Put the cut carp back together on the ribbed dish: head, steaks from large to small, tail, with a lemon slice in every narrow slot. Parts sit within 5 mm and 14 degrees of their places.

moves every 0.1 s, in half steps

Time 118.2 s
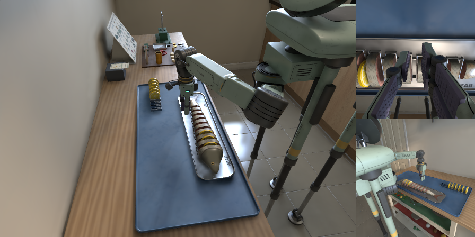C539 R503649451501600500487501599018e556596378

R420502599e378522568
R421502597
R424502596
R422500600
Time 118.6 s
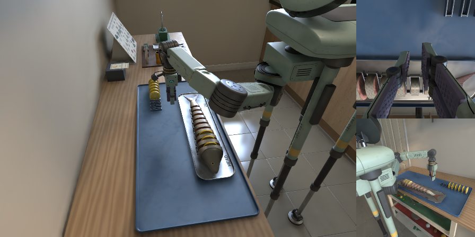C539 R488649471501600500487500599018e533597394

R421502597
R422500595
R423502594
R429502588
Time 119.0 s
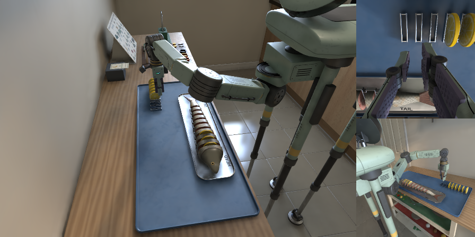C539 R472649491501600500487500599018e519597415

R439502575
R455500554
R470500533
R484502514
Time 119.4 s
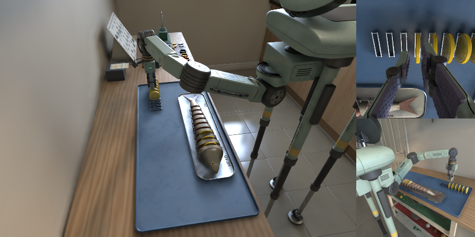C539 R462649503500600500487500599018e512598429

hold
hold
hold
R504508500
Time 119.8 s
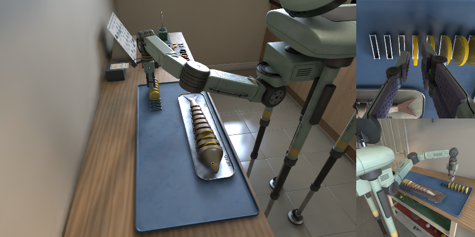C539 R462649504500600500487500599018e512599429

R509516501
R513530501
R515538502
R511538502
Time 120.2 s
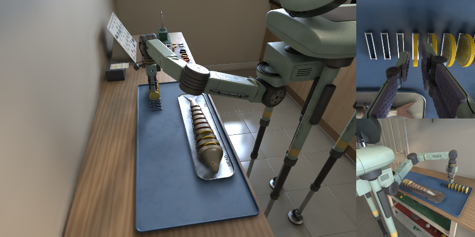C539 R464655504500600500487500599018e512600428

R504526500500500500490
R501514498
R500508500
hold
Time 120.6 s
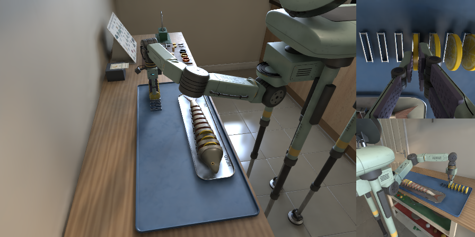C539 R465658504500600500487500599007e512602427

hold
hold
R500490500
R500472500
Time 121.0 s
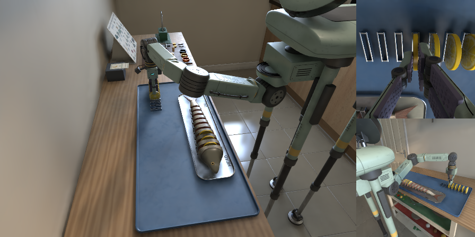C539 R465658504500600500487500599007e512602427

R500440500
R503420495
R515418483
R529436464
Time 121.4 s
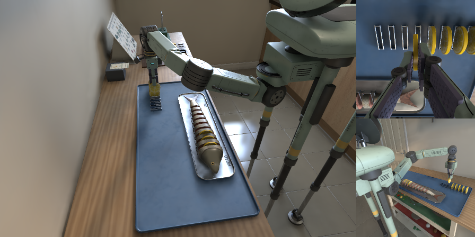C539 R466642502499600500487500599007e514595427

R550466439e532488433
R568486417e545494408
R578498405
R584500399499500497500
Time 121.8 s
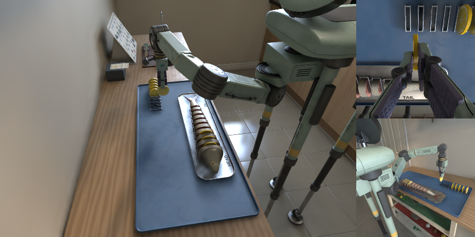C539 R480639485499600500487500599007e523593410

R585500400
R583502401
R584502399
R583500401
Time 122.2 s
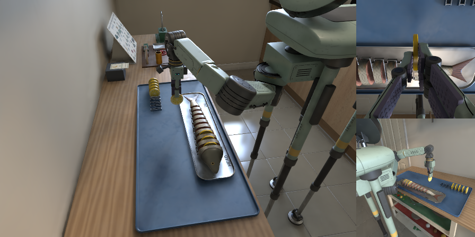C539 R497639465499600500487500599007e540593390

R585500397e598528417
R584502399
R585502397
R581502404e624524445
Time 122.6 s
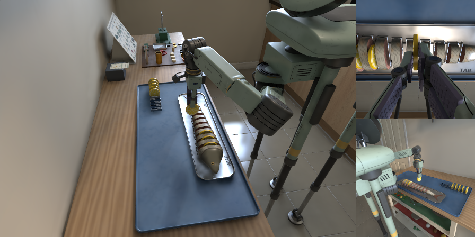C539 R514639444499600500487499599007e562600374

R572508415e623510461
R557520434e600516472
R534546460e559530480
R514566481
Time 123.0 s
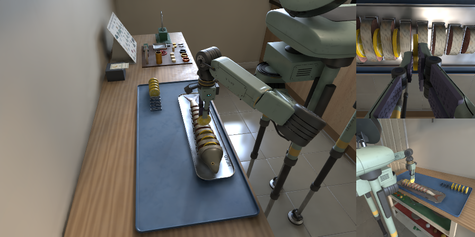C539 R524644433500600500487499599007e583604367

R503560495
R500540500
R500520500
hold
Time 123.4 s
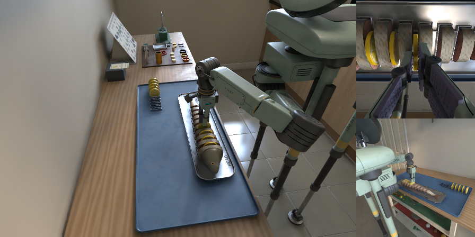C539 R525653432500600500487500599007e583609366

hold
R500500500
hold
R500502500
R500504500
R500508500
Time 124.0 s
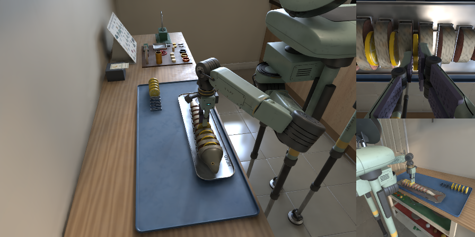C539 R525654432500600500487500599007e584609366

R500510500
R500510500
R500510500
R500512500
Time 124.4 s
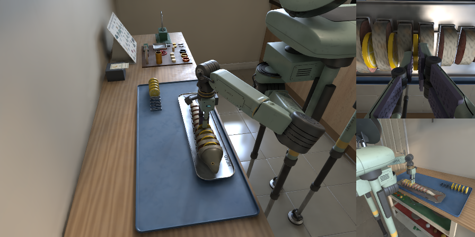C539 R525656432500600500487500599007e584610365

R500512500
hold
hold
R500500500
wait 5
R500500500500500500506
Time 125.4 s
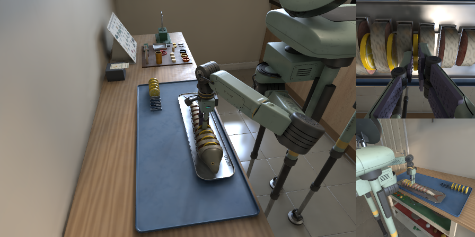C539 R525657432500600500487500599007e584611365

hold
hold
hold
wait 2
R499488502499500502505
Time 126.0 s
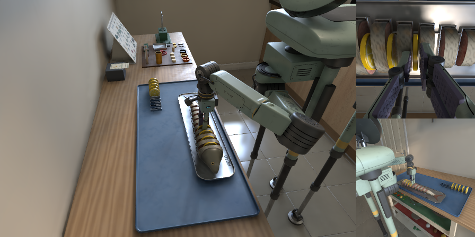C539 R525657432500600500487500599013e584611365

R499474502
R494462510
R484460523
R463470545
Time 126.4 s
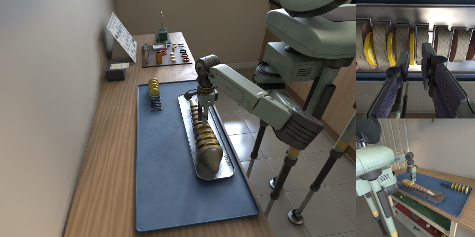C539 R523650434499600500487500599018e581606367

R446488565
R431498584
R424500592
R422500595
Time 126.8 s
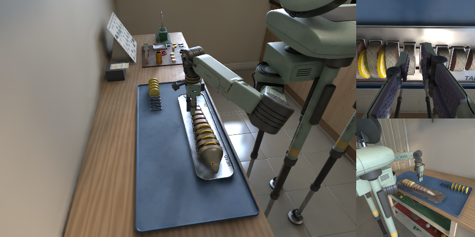C539 R510649450500600499487501599018e560598376

R422502595e391480569
R421502597e384514569
R421500597e388526574
R420502599502500501500e401516584
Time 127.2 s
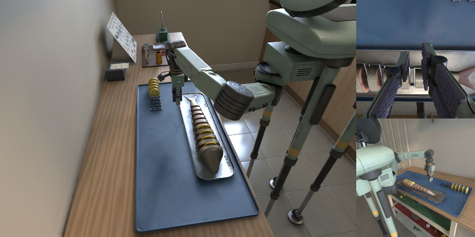C539 R494649470500600499487501599018e536598391

R422502595e419502589
R421500597
R421500597
R421502597
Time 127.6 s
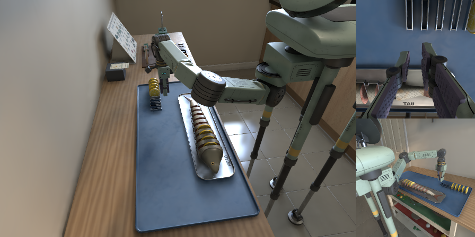C539 R478649489501600499487501599018e521598410

R422502595
R428502585
R440502571
R456502553
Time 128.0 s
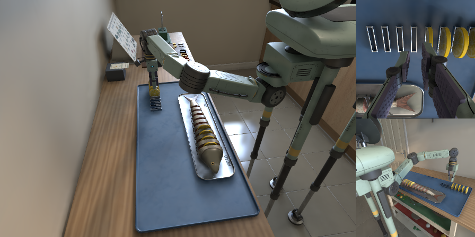C539 R464649507501600499487501599018e511599431

R474502531
R486502515
hold
hold
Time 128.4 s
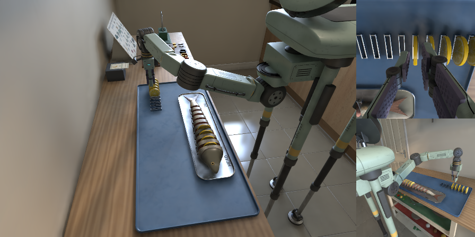C539 R460649511500600500487500599018e510600437

hold
hold
hold
R504508500
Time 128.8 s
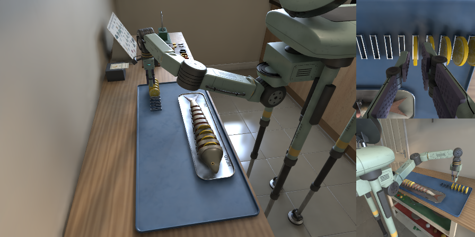C539 R460649511500600500487500599018e510600437

R509516501
R513530501
R513540501
R511538502
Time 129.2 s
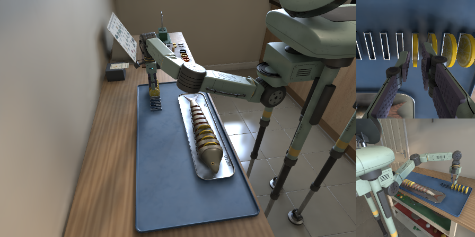C539 R463656512499600500487500599018e510602435

R504528500500500500490
R500516500
R500508500
hold
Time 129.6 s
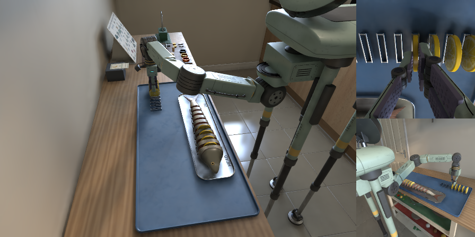C539 R463659512499600500487500599007e509604434

hold
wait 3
R500486500
R500470500
R500442500
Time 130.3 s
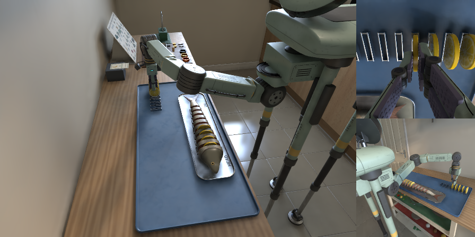C539 R463656512499600500487500599007e510602434

R502422497
R513420482
R531436465
R551464440
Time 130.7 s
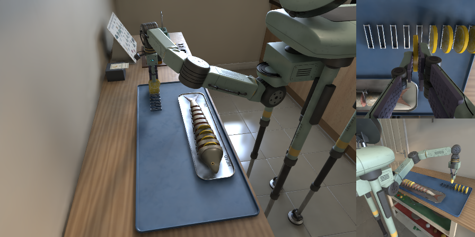C539 R466641509499600500487500599007e513595432

R569484418e537490403
R580498406
R583502401
R585502400
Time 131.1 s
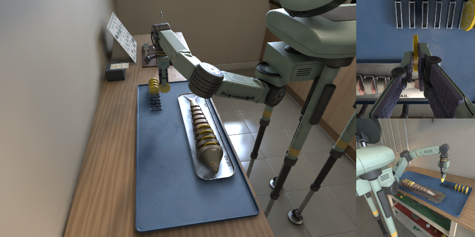C539 R481639490498600500487500599007e522593411

R583500403
R585502400
R583502401
R584502399
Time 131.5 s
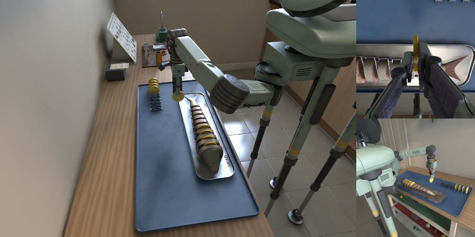C539 R499639470498600500487500599007e539594390

R584500402e594532417
R584500402
R581502404
R570510417e613514447
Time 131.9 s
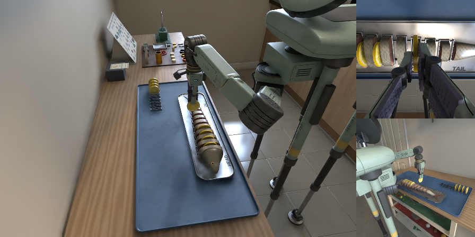C539 R513639453499600500487500599007e560601374

R555522438e598506464
R533546462e561516477
R513564482
R503560495
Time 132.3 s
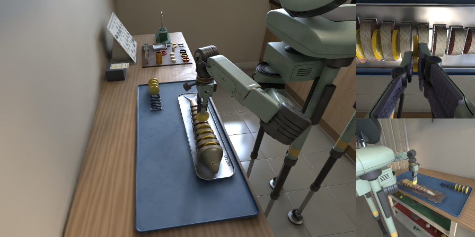C539 R523648441499600500487500599007e574605368

R501542498
R500520500
hold
R500500500
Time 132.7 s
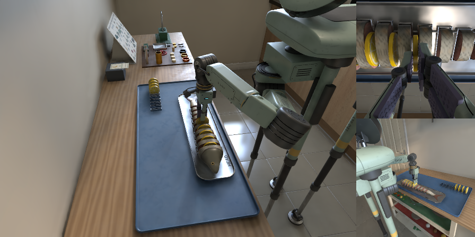C539 R523653441500600500487500599007e574608368

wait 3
R500502500
R498504499
R498506499
R498508499
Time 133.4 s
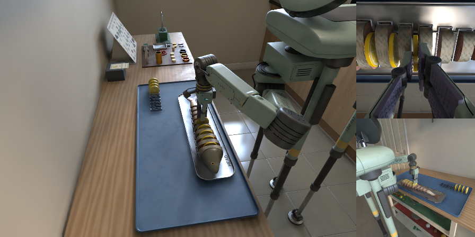C539 R523654441500600500487500599007e574608368

R500510500
R500512500
R500510500
R500510500
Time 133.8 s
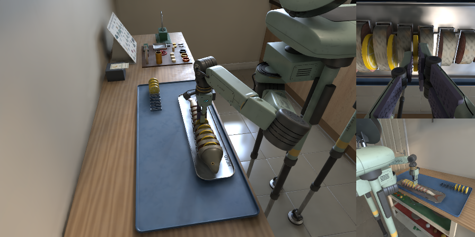C539 R523656441500600500487500599007e574609367

R500508500
hold
hold
hold
R500500500500498500506
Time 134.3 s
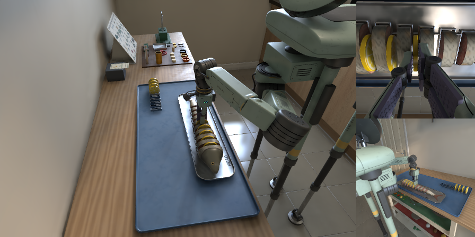C539 R523657441500600500487500599007e574609367

hold
hold
hold
hold
hold
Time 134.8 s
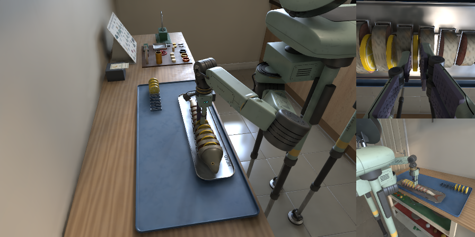C539 R523657441500600500486500599013e574609367

R500486500500502500505
R498470503
R489460514500500500500
R477458530
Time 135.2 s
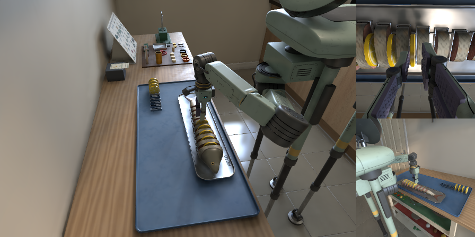C539 R522651443500600500487500599018e572606368

R455474554
R434490579
R419500596
R416500601e383476576
